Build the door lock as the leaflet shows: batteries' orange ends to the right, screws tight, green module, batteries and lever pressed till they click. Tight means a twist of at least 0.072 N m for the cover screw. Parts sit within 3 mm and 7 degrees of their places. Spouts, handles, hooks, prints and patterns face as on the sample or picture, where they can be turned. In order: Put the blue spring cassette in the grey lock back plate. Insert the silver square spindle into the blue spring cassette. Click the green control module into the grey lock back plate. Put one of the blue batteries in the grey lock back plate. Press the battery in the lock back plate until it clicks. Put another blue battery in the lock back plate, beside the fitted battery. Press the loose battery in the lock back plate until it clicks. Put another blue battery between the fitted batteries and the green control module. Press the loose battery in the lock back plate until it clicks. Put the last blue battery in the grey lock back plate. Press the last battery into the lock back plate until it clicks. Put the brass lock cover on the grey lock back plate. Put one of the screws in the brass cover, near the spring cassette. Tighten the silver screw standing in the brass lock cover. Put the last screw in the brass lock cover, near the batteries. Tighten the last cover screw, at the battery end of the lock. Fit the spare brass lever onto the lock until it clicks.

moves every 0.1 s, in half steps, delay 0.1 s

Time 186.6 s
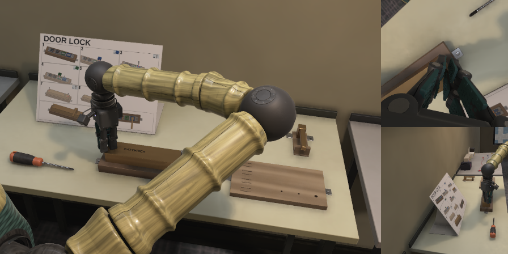C538 R445707490499600498459501591007e544626426

R498500510503604501500e487470497
R501500511502604499500e488472497
R503500510500604500500e487470495
R504500509502604499500e488468493
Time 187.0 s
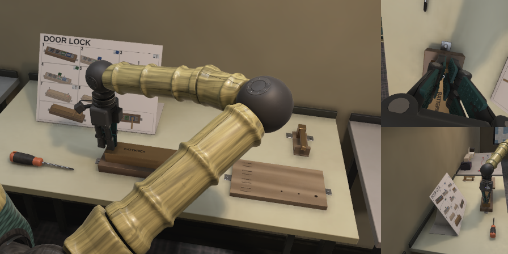C538 R445707492498600500536501593007e542620426

R505500506502604499500e486468494
R507500505502604499500e487466491
R508500503502604499500e485464492
R508500503502604499500
